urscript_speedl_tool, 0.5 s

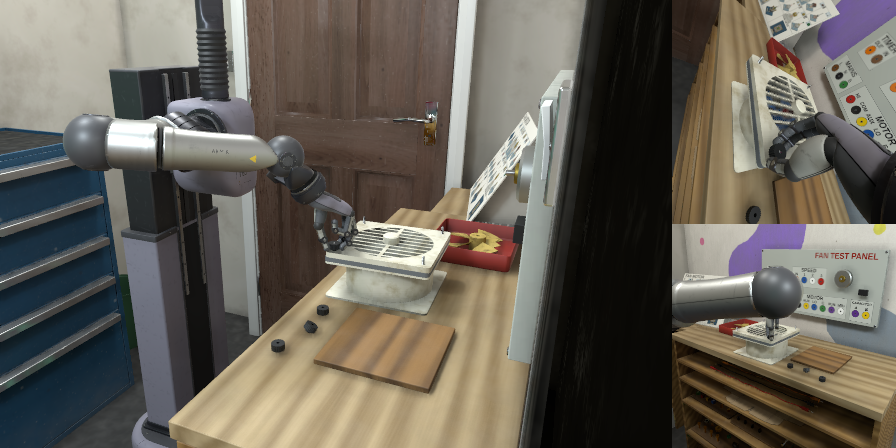R -2 357 914, -1 100 0, 94 1 35, 15, tips 12 26 104, 20 53 105, 5 53 105, -8 34 49. Base. Camera 463, 0 33 94, 100 0 0

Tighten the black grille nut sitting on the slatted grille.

speedl(in_tool([0.001, 0.000, 0.000, 0.01, 0.00, 1.77]), a=5)
rq_move(253)
set_thumb([0.000, 0.000, 0.000])
set_index([0.000, 0.000, 0.000])
set_middle([0.000, 0.000, 0.000])
set_ring([0.000, 0.002, -0.002])
set_base([0.000, 0.000, 0.000])
